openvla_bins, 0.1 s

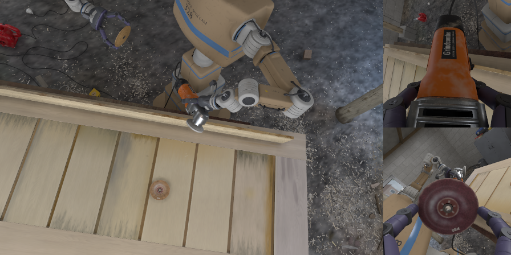R -285 -376 1124, 81 59 -2, -53 73 43, 93, tips 0 -54 146, 0 56 147. L -3 -103 1179, -62 -3 78, 78 11 62, 51, tips 0 35 145, 0 -32 147. Camera 2216, 10 -37 -93

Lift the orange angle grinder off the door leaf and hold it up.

128 128 128 128 128 128 158 128 128 128 128 128 128 128 128 128 128 128 128 72 128 128 128 128 128 128
